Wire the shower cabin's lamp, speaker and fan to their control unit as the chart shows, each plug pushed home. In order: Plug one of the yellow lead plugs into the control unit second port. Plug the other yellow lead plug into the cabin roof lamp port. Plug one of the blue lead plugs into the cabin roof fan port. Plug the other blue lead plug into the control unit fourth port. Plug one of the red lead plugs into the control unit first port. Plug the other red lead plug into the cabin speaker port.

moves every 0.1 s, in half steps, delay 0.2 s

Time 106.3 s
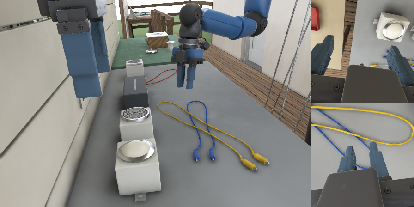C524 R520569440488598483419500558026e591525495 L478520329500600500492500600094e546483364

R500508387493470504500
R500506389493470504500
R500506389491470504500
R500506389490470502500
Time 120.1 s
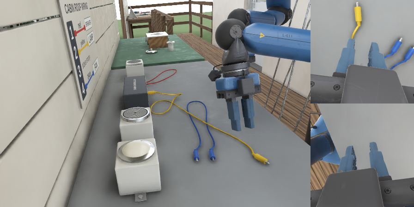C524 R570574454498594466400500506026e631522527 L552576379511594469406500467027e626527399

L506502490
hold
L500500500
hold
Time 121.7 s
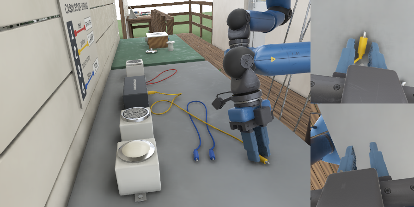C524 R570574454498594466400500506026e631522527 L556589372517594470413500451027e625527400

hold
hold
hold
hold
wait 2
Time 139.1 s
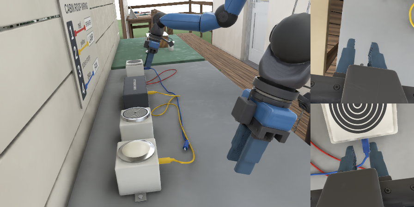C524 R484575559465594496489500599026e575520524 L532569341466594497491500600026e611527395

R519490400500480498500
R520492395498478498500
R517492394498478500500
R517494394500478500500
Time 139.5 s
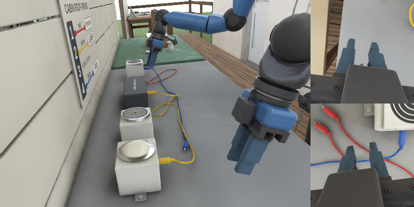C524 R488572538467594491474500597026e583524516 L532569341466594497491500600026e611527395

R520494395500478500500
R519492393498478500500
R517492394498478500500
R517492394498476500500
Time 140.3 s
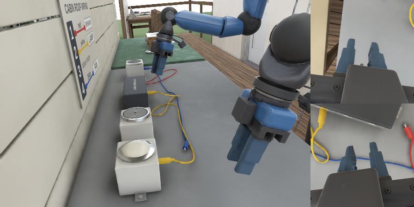C524 R496569491472594481444500583026e592526506 L532569341466594497491500600026e611527395

R519500393498478500500
R518506396498478500500
R518508396500478500500
R517510394500478500500
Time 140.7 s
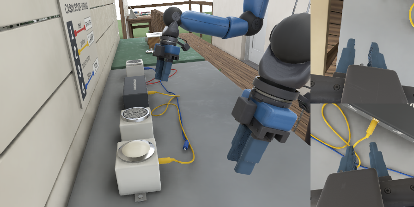C524 R501569467475594476431500572026e592526502 L532569341466594497491500600026e611527395

R520510395498478500500
R520510395498478498500
R520510395500478498500
R519510393498478500500
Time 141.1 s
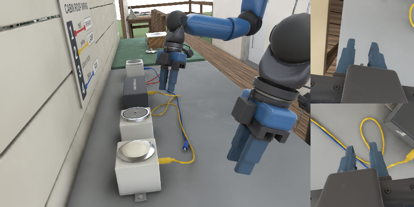C524 R505572444480594473419500559026e588525496 L532569341466594497491500600026e611527395

R520510395498478500500
R518510396500478500500
R518510396500478500500
R520510397498478500500
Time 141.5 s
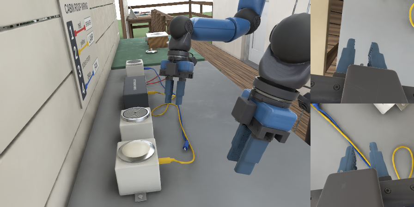C524 R509574420485594470411500545026e582522487 L532569341466594497491500600026e611527395

R519510402498478500500
R517508408500480500500
R512504432500486500500
R507502457498490500500
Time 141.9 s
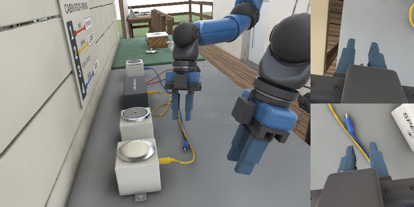C524 R513577398490594468405500530026e575515474 L532569341466594497491500600026e611527395

R504502481
R501500496
hold
hold
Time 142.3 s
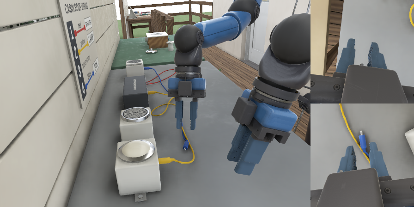C524 R514577392491594467403500526026e574513470 L532569341466594497491500600026e611527395

hold
hold
R499518496
R498536492500502500500
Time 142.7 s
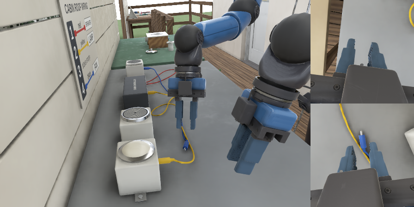C524 R514577392491594467403500526026e574513470 L532569341466594497491500600026e611527395

R498544492
R499544494500502500500
R499534496
R500518498
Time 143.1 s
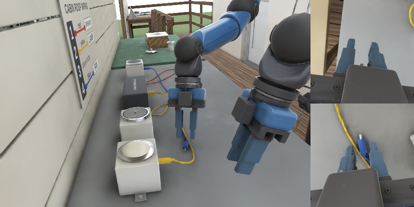C524 R514587391491594467404500527026e572510467 L532569341466594497491500600026e611527395

R500508500
hold
hold
R500498502500500500474
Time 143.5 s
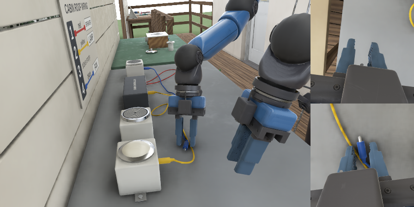C524 R514589391491594467404500527026e571509466 L532569341466594497491500600026e611527395

hold
R502500500
hold
hold
hold
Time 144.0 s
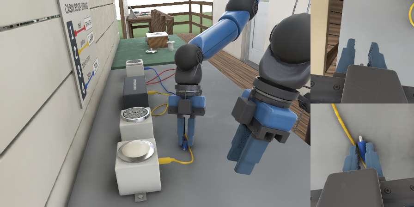C524 R514589391491594467404500527012e571509466 L532569341466594497491500600026e611527395

hold
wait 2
R498486500
R498472500
R500466500
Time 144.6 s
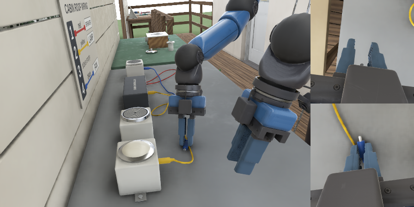C524 R514588391491594467404500527011e571510467 L532569341466594497491500600026e611527395

R502468502
R500480500
hold
R500498500
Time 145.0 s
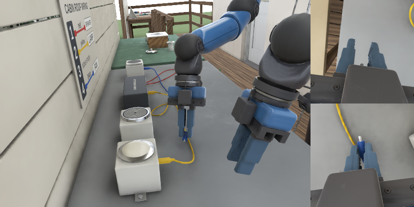C524 R514582391491594467404500527011e572511468 L532569341466594497491500600026e611527395

hold
hold
R499498513500506500500
R494494530500512500500
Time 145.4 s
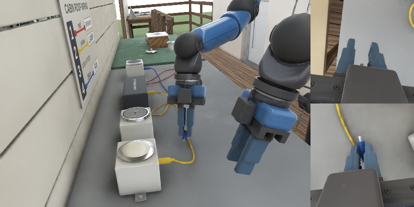C524 R514582391491594467404500527011e572511468 L532569341466594497491500600026e611527395

R490492556500520500500
R485488579500528500500
R482488592500534500500
R479488599500538500500
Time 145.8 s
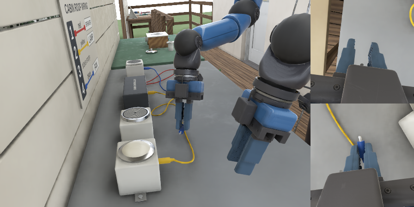C524 R512580402486594469409500541011e577517476 L532569341466594497491500600026e611527395

R479486601500538500500
R481486598502538500500
R481488598502538500500
R479488599500538500500
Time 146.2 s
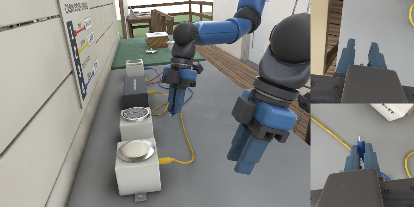C524 R507577424478594474424500565011e584523488 L532569341466594497491500600026e611527395

R479486601500538500500
R481486600502538500500
R481486600502536500500
R481486598500536502500
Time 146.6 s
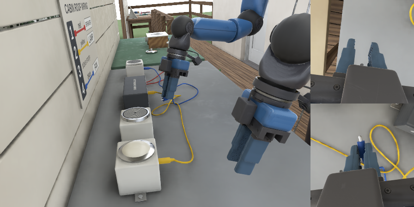C524 R503574446471594481446501584011e589525496 L532569341466594497491500600026e611527395

R481490598502538502500
R482496596502538500500
R485510587500536500500
R486522575500532500500
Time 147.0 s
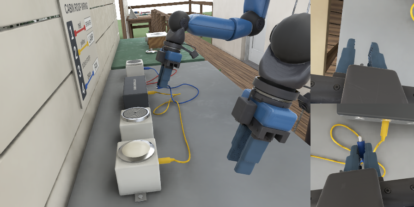C524 R499572468467594490472500596011e593526501 L532569341466594497491500600026e611527395

R491526553502524500500
R495522532502514500500
R499514513
R500504502500502502500
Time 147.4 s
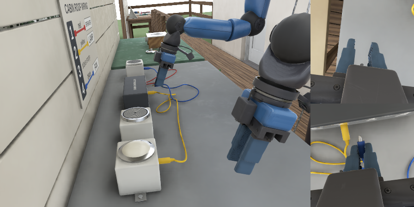C524 R497577481466594497491500600011e594527503 L532569341466594497491500600026e611527395

hold
R500498500500500500500
hold
hold
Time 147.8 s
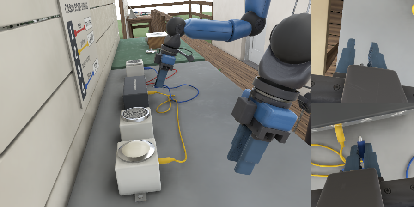C524 R497577481465594497492500600011e594527503 L532569341466594497491500600026e611527395

hold
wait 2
R499502515
R494504530
R492508549
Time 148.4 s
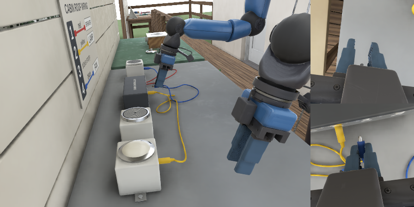C524 R497577482466594497491500600011e594527503 L532569341466594497491500600026e611527395

R489510562
R483510555
R478506540
R477504524
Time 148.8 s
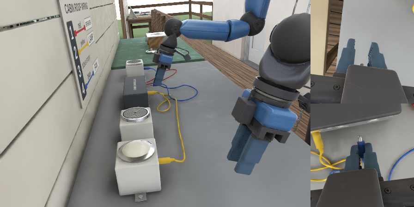C524 R494580493466594497491500600011e594527505 L532569341466594497491500600026e611527395

R479502509
R480498500
R481498498
R481498498
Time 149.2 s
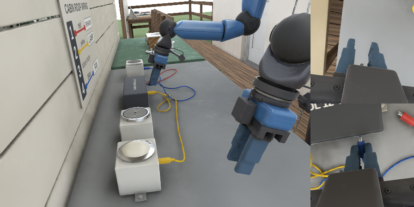C524 R490580497466594497491500600011e589526505 L532569341466594497491500600026e611527395

R477498497
R475500497
R473500498
hold
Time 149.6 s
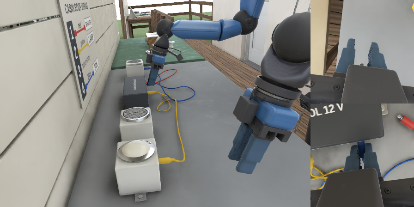C524 R488580496467594497491500600011e586525505 L533569341466594497491500600026e611527395

hold
R487498499
R496498499
R500498498
R502498500
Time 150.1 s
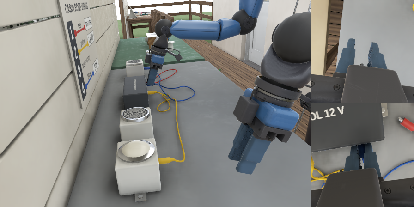C524 R488580496467594497492500600011e587525505 L533569341466594497491500600026e611527395

hold
hold
hold
hold
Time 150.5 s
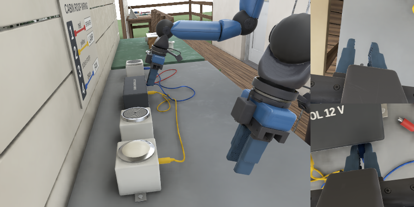C524 R488580496466594497491500600011e587525505 L532569341466594497491500600026e611527395

R502498500500500500515
hold
R502498500
hold
hold
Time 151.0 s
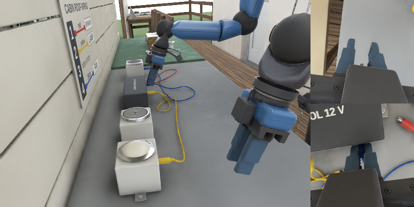C524 R488580496466594497492500600020e588525505 L532569341466594497491500600026e611527395

hold
R500498500
R502492500
R507484503500498500500
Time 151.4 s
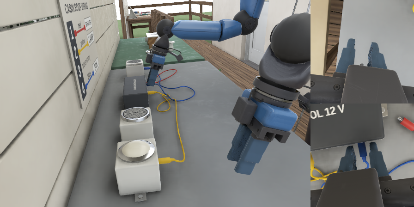C524 R488580496466594497492500600026e588525505 L532569341466594497491500600026e611527395

R513472512500492500500
R518464525500482500500
R520462543500464500500
R517470560500450500500
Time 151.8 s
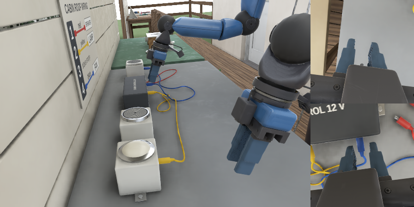C524 R490574499466594495484500599026e590526506 L532569341466594497491500600026e611527395

R496488566500442500500
R473508563500438500500
R455524555500438498500
R446530545502442498500
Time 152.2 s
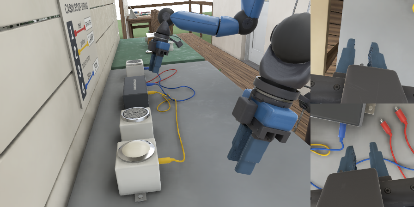C524 R490571512471594481445500584026e585525510 L532569341466594497491500600026e611527395

R458524532502458500500
R474516522500474502500
R490506510500486502500
hold
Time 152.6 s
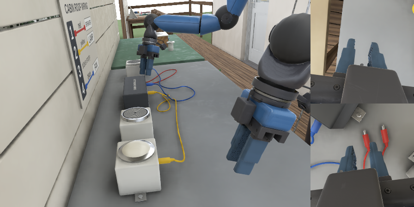C524 R481577520480594472421501561026e570519516 L532569341466594497491500600026e611527395

hold
hold
R495520497
R492538493
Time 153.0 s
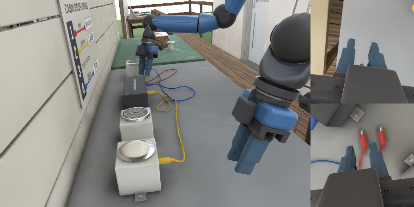C524 R481577521480594472419500559026e570519516 L532569341466594497491500600026e611527395

R494546493
R495544495
R497532497
R500518498
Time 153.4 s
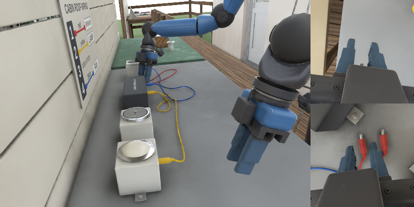C524 R479587519480594472420500559026e568518516 L532569341466594497491500600026e611527395

R502508500
hold
hold
R500500500500500500474
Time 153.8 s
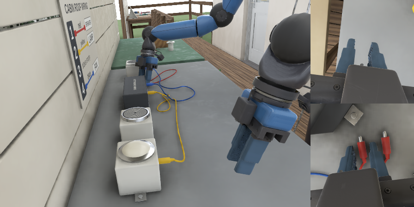C524 R479589519480594472420500559026e567517516 L532569341466594497491500600026e611527395

hold
hold
hold
hold
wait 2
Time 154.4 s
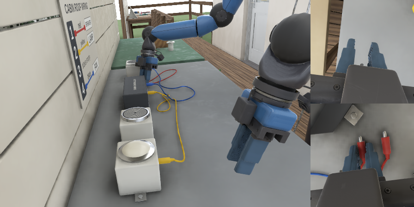C524 R479589519480594472420500559012e567517516 L532569341466594497491500600026e611527395

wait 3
R500492500
R504480501502502500500
R515466501505506495500
R526454498510512492500
